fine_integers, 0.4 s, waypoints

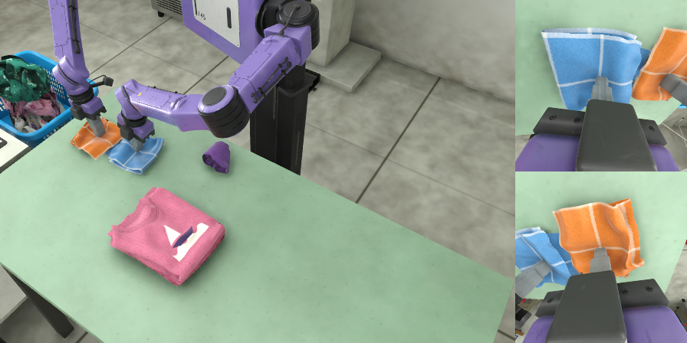R 472 -170 816, -4 17 -98, 24 -96 -17, 0. L 419 -39 816, 4 -17 -98, 24 -95 18, 0. Base. Camera 802 919 1835, -43 -48 -76, -74 67 0
47170,-17025,81587,-29468,-3613,255,0,41947,-3948,81610,29424,3675,345,0,0,0,0

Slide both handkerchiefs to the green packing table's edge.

44289,-16798,81376,-29468,-3335,242,0,39357,-3578,81405,29464,3380,315,0,-24,-1,0
